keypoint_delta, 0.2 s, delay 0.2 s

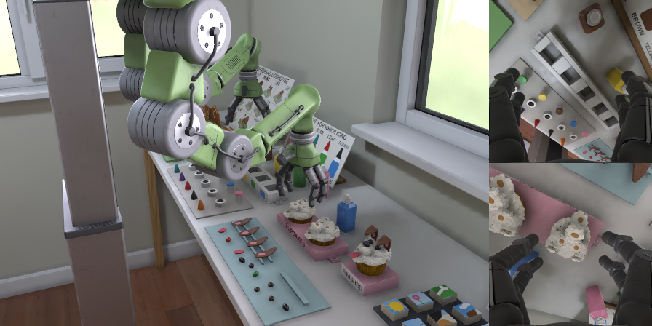R 137 548 1132, 0 100 0, -73 0 69, 80, tips 18 -48 146, 18 48 147, -18 48 147, -18 -48 147. L 4 476 1566, 0 100 0, 94 0 -34, 126, tips 18 74 147, 18 -74 147, -18 -74 147, -18 74 147. Base. Camera 639, -1 37 93, 100 2 0

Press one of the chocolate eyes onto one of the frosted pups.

R500480501500501499500501499t500500500i500500500m500500500r500500500 L500500500500500500500500500 B500500500
